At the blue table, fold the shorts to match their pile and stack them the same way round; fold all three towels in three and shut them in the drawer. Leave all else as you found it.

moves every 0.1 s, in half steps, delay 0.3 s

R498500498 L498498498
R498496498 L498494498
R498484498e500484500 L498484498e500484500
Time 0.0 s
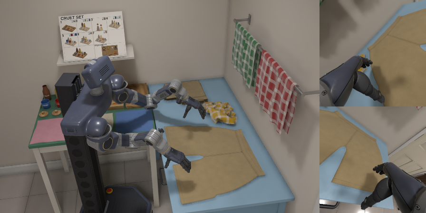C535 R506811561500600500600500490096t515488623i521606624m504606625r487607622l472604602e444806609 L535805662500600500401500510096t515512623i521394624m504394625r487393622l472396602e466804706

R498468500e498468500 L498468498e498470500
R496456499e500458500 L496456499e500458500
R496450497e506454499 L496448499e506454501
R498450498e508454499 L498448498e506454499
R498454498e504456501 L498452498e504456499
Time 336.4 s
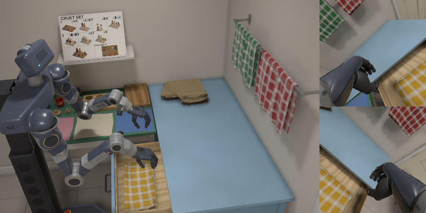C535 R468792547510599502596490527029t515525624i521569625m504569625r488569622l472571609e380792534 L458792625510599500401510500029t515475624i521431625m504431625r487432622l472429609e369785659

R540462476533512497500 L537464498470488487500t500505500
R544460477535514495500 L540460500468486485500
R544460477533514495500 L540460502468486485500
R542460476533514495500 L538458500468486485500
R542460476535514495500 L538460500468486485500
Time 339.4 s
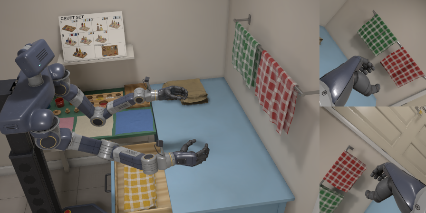C535 R530738522560499580580501440045t515517624i521577625m504577625r488577622l472579609e422764546 L516738619579500439439500421045t515483624i521423625m504423625r487423622l472421609e394781637

R498496500
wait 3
B502500500
B508500500
B517500500
B525500501
B533500501
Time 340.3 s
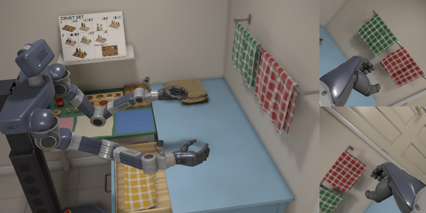C535 R530738522560499580580501440045t515517624i521577625m504577625r488577622l472579609e423764546 L516738619579500439439500421045t515483624i521423625m504423625r487423622l472421609e394781637

B539500500
B544500500
B548501501
B551501501
B551500501
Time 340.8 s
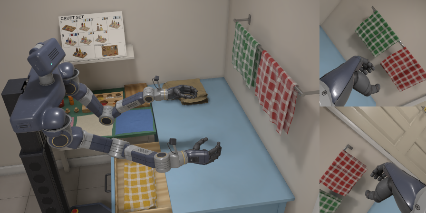C535 R545738524560499580580501440045t515517624i521577625m504577625r488577622l472579609e438764547 L531738622580500439439500420045t515483624i521423625m504423625r487423622l472421609e409781639

B550500501
B548500501
B544500500
B538500500
B532501501
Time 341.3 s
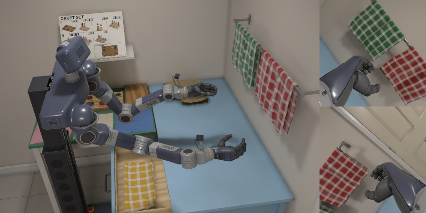C535 R573738529559500580580501441045t515517624i521577625m504577625r488577622l472579609e465764552 L559738626580500440440500420045t515483624i521423625m504423625r487423622l472421609e436781644

B525501501
B517500500
B508500500
hold
hold
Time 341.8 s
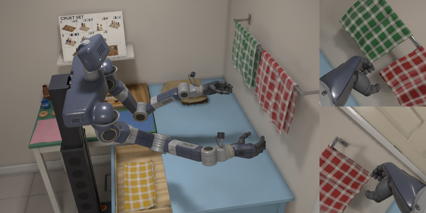C535 R593738532559499581581501441045t515517624i521577625m504577625r488577622l472579609e484764555 L578738629580500440440500420045t515483624i521423625m504423625r487423622l472421609e455781647

hold
hold
hold
hold
hold
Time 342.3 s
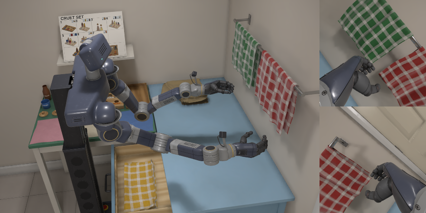C535 R594738532559499581581500441045t515517624i521577625m504577625r488577622l472579609e486764555 L579738630580500440440500420045t515483624i521423625m504423625r487423622l472421609e457781647

hold
hold
R512500504 L512498498
R527504510 L530500492
R540506514 L546500489
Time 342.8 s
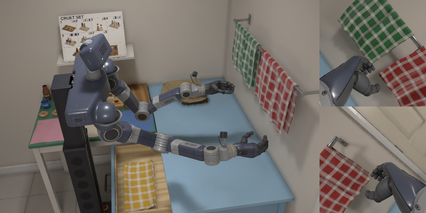C535 R594738532559499581581501441045t515517624i521577625m504577625r488577622l472579609e487764555 L580738630580500440440500420045t515483624i521423625m504423625r487423622l472421609e458781647

R548506516500502500500 L556498489
R552506516 L559496487
R552506518 L557498487
R552506518498502500500 L557498487
R550506518 L557498487
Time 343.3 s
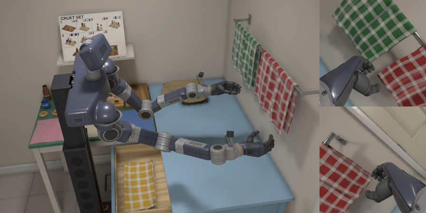C535 R603739535560499580580501440045t515517624i521577625m504577625r488577622l472579609e490760554 L590738628580500440440500420045t515483624i521423625m504423625r487423622l472421609e465776645

R538504514 L544498489
R525502510 L527498494
L510498498
R498496502 L500498500
R496498501
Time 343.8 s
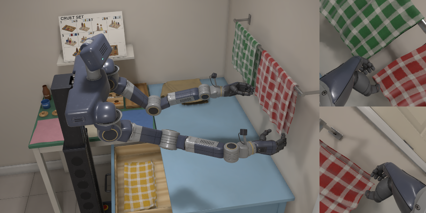C535 R618742539560500580580500440045t515517624i521577625m504577625r488577622l472579609e496753549 L606738624580500440440500420045t515483624i521423625m504423625r487423622l472421609e476766639

hold
hold
L498498502
L497498504
hold
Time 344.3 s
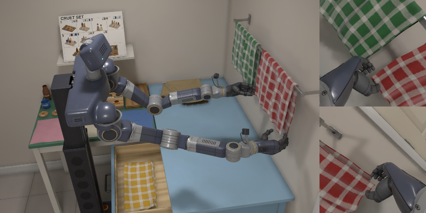C535 R619742540560500580580500440045t515517624i521577625m504577625r488577622l472579609e497752548 L608738623580500440440500420045t515483624i521423625m504423625r487423622l472421609e477764638

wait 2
R497498506 L499496496
R496498514 L500496490
R493498521 L500498484
R492496525 L499498480
R492496527 L497498477
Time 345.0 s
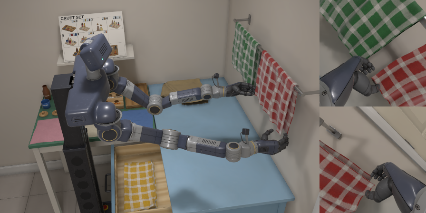C535 R619742540560500580580500440045t515517624i521577625m504577625r488577622l472579609e497752548 L608738623580500440440500420045t515483624i521423625m504423625r487423622l472421609e477764638

R490498525 L495498477
R484498522 L493498481
R481498519 L489498482e499502494
R482498513 L486498486e496504497
R485498508 L487498492e497504495
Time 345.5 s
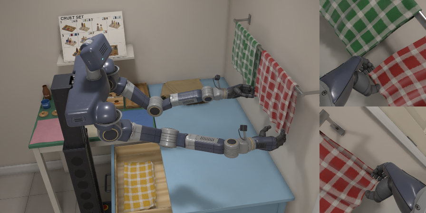C535 R618742547560500580580500440045t515517624i521577625m504577625r488577622l472579609e495753552 L608738618580500440440500420045t515483624i521423625m504423625r487423622l472421609e477763633

R490498502 Le500500498
hold
hold
hold
hold
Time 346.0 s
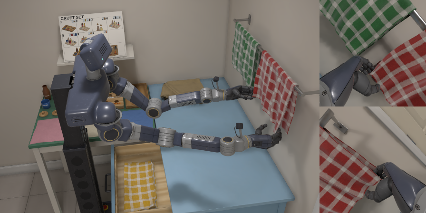C535 R615742549560500580580500440045t515517624i521577625m504577625r488577622l472579609e492756556 L606738614580500440440500420045t515483624i521423625m504423625r487423622l472421609e476765631

hold
R496496501 L494498499
hold
L496498499
R496498501
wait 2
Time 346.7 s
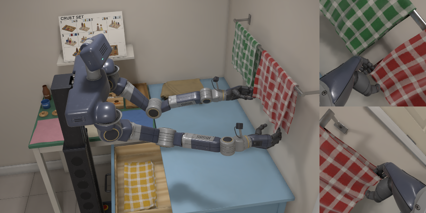C535 R614742550560500580580500440045t515517624i521577625m504577625r488577622l472579609e492756556 L606738614580500440440500420045t515483624i521423625m504423625r487423622l472421609e476765631

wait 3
R500498500t500507500i500495500m500496500r500494500l500494500 L498498502t500495500i500505500m500505500r500505500l500506500
R500498498 L499498504
R501496496t500506500i500495500m500496500r500494500l500494500 L501498506t500495500i500505500m500505500r500505500l500506500
R500498498t500505500i500495500m500496500r500494500l500495500 L501498506t500496500i500505500m500505500r500506500l500506500
R500498498t500504500i500495500m500496500r500494500l500495500 L501498504t500496500i500505500m500505500r500506500l500506500
R500498498t500504500i500495500m500496500r500494500l500495500 L501498504t500496500i500506500m500505500r500506500l501505500
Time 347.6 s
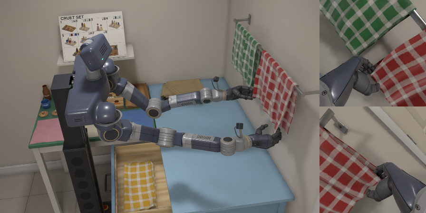C535 R615742549560500580580500440036t515522625i521573625m504574625r488573622l472575609e492756556 L606738614580500440440500420038t515480624i521427626m504427625r487427622l472425609e476765631

R501498496t500505500i500495500m500496500r500494499l500495500 L499496504t500496500i500506500m500505500r500506500l501505500
R501498496t500505500i500495500m500496500r500494499l500495500 L499496506t500496500i500506500m500505500r500506500l500505500
R500496498t500505500i500495500m500496500r500494500l500495500 L501498506t500496500i500506500m500505500r500506500l500505500
R502496498t500505500i500495500m500496500l500495500 Lt500496500i500506500m500505500r500506500l500505500
R502498498t500505500i500495500m500496500r500495500l500495500 L499498504t500495500i500506500m500505500r500506500l500505500
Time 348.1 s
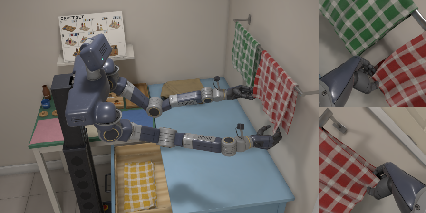C535 R616742548560500580580500440022t515529625i521565625m504567625r488562622l472566609e493755554 L608738615580500440440500420023t515474624i521436626m504435625r487436622l473434609e477764632

R500498498t500505500i500495500m500496500r500495500l500495500 L501498506t500495500i500506500m500505500r500506500l500505500
R500498498t499505500i500495500m500496500r500495500l500495500 L501498506t500495500i500506500m500505500r500506500l500505500
R501498496t499505500i500495500m500496500r500495500l500495500 L499498504t499495500i500507499m500505500r500506500l500505500
R501498496t500505500i500494500m500496500r500495500l500495500 L499498504t499495500i500507499m500505500r500506499l500505500
R500498498t500506499i500494499m500496500r500495500l501495500 L501498504t500495500m500505500l500505500
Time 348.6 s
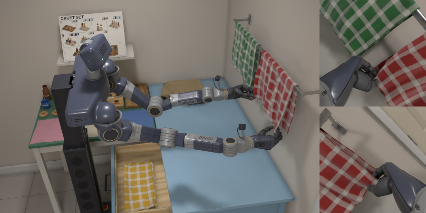C535 R617742548560500580580500440009t516536625i521558625m504562625r488555622l472559609e494754553 L609738616580500440440500420009t516468624i521444626m504442625r487445622l472442609e478763632

Rt500506499i500493498m500496500l501495500 Lt500494500i500504499m500505500l500505500
Rt500507499m500495500 Lt500492500m500505500
Rt500502499i500498499m500495500 Lt501491499
Rm500494500l500499500 L496498501i499502499m501502499
Rm500493499 Lt502481493i498510496m501505497
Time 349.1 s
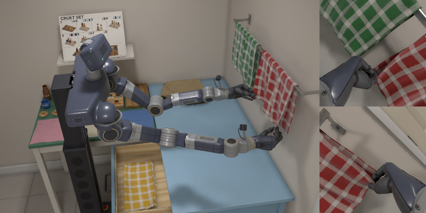C535 R618742547560500580580500440000t515540625i521552626m504556625r488548622l473551609e495754552 L610738617580500440440500420000t514464625i521451625m504450626r487452621l472450609e478762633

Rt501504499m500498499 Lt504468485i498518492m501509495
Rt502518494i499491497m500496497 Lt506459477i497524488m501512493
Rt504531486i498484493m501493495
Rt505539478i498479490m501490494 Lt507463479
Rm501490494
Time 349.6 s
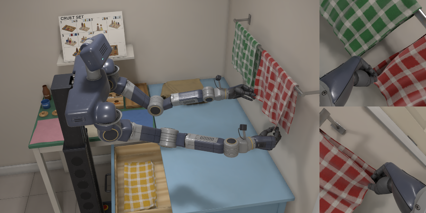C535 R618742547560500580580500440000t515539625i521552626m504551626r488547622l473549609e495754552 L610738617580500440440500420000t513459625i520449626m503452626r487453621l472451609e478762633

hold
hold
hold
R486492498499500504500 L484494501499500506500
R473488494498500510500 L469490501498500512500
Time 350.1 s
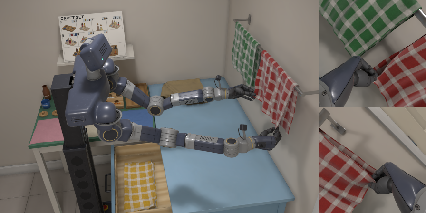C535 R618742547560500580580500440000t515543624i520552626m504550625r488547622l473549609e495754552 L610738617580500440440500420000t515457624i522450625m505452626r487453621l472451609e478762633

R460484494498500516500 L457488501498500516500
R453482491497500522500i499478489e492496523 L449488500497500520500
R451480490496500524500 L446486498497500522500
R453480489497500522500 L448488498499502522500
R463486490498498516500 L460490498499502518500
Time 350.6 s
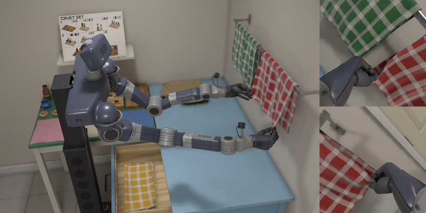C535 R613740546560505580580505440000t515543624i520552626m504550625r488547622l473549609e493755555 L604737617580505440440494420000t515456624i522450625m505452626r487453621l472451609e476765636

R475490494498498512500 L472494498498500512500
R486494498 L486496500499500506500
R494496499500500502500 L494498499
hold
hold
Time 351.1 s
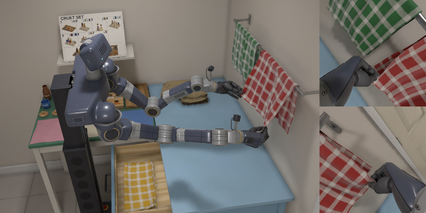C535 R603737543558518579577518439000t515544624i521552626m504550624r488547622l473549609e492754559 L592734617578518440442482420000t515456624i522450625m505452626r487453621l472451609e474767638

hold
hold
hold
hold
hold
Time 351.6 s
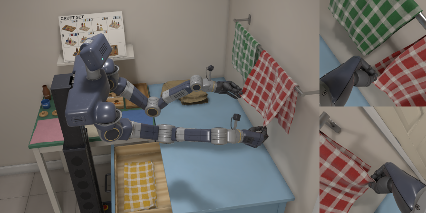C535 R602737543558518579577519439000t515544624i521552626m504550624r488547622l473549609e492754560 L592734617577518440442482420000t515456624i522450625m505452626r487453621l472451609e474767638

hold
hold
R482488499500500502500 L482490501500500502500
R466478497499500504500 L465482501499500506500
R450466494499500508500 L450472498499500508500
R438456492498500510500 L438464498499500508500
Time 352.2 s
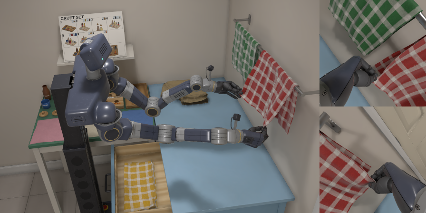C535 R601736543558519579577519439000t515544624i521552626m504550624r488547622l473549609e491754560 L591734617577519439442481420000t515456624i522450625m505452626r487453621l472451609e474768638

R436452492498500510500 L436460498498500510500e503496507
R438452492498498510500 L438460498498502510500
R438450492498498510500 L439458499498502510500
R438450492499498508500 L439456499498500510500
R440450493499498506500e511470508 L438450498499500508500
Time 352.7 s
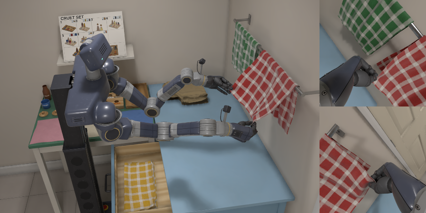C535 R586725541556524579575525439000t515544624i521552626m504550624r488547622l473549609e491751563 L575725617576524439444476421000t515456624i522450625m505452626r487453621l472451609e474768639

R440448495499500506500 L439448499499500506500
R440446497499500506500t505535480 L441446499501500506500
R441446499499498506500 L441446499499502506500
R444446497499498506500 L442446497499502506500
R444446497 L442446497
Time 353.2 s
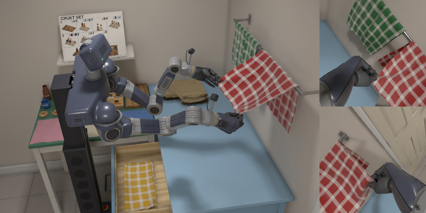C535 R571713539555528579573529438000t515544624i521553626m504550624r488547622l473549609e493746565 L561714616574528439446471421000t515456624i522450625m505452626r487453621l472451609e477764638

R442446497 L443446499e524456504
R441446499 L443446501
R443446501e507448505 L443444503
R447446500e492416535 L445442502e521434558
R457456501e480410548 L457454501e509422625
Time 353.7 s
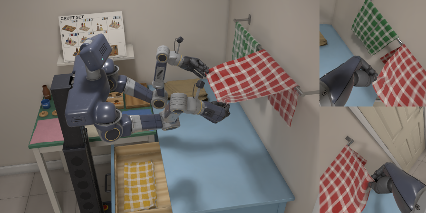C535 R554698539554530579573531438000t515544624i521553626m504550624r488547622l473549609e497733564 L544698616573531439447469421000t515456624i522450625m505452626r487453621l472451609e485751637

R469470505e480434535 L471474506e497436613
R485486504498500502500e489468517 L485490506e493468556
R496496499
hold
L499500496
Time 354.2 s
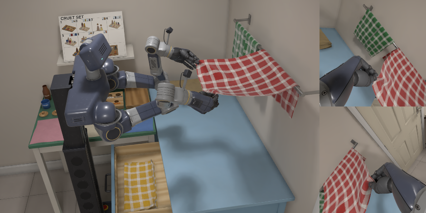C535 R545688539553530579573531439000t515544624i521553626m504550624r488547622l473549609e495717572 L534688617573531439447470421000t515456624i522450626m505452626r487453621l472451609e488736655

hold
hold
hold
hold
hold
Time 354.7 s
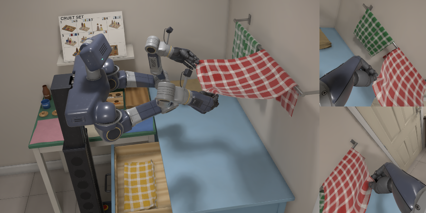C535 R545688539553531579573531439000t515544624i521553626m504550624r488547622l473549609e494716572 L534688617573531439446469421000t515456624i522450626m505452626r487453621l472451609e487735657

B497500500
B485500500
B470499501
B457499502
B450499502
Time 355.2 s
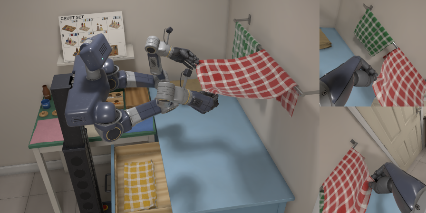C535 R545688539553531579572531439000t515544624i521553626m504550624r488547622l473549609e494716572 L534689617573531439447469421000t515456624i522450626m505452626r487453621l472451609e487735657

B451499501
B460499501
B474500501
hold
hold
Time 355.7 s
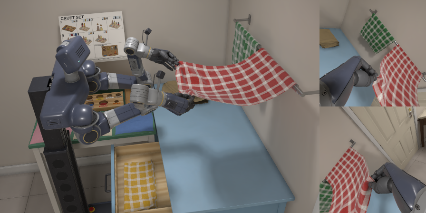C535 R518687535553531579573530439000t515544624i521553626m504550624r488547622l473549609e472715569 L506687613573530439446470421000t515456624i522450626m505452626r487453621l472451609e464734653

L510504502500500502500
hold
hold
hold
hold
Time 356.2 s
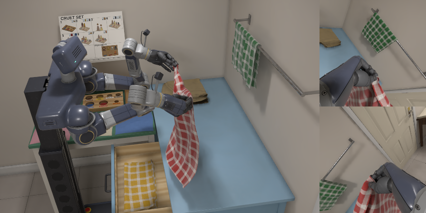C535 R518689536553532579573531439000t515544624i521553626m504550624r488547622l473549609e465716568 L507689614573531439447469421000t515456624i522450626m505452626r487453621l472451609e458735653

hold
hold
hold
hold
hold
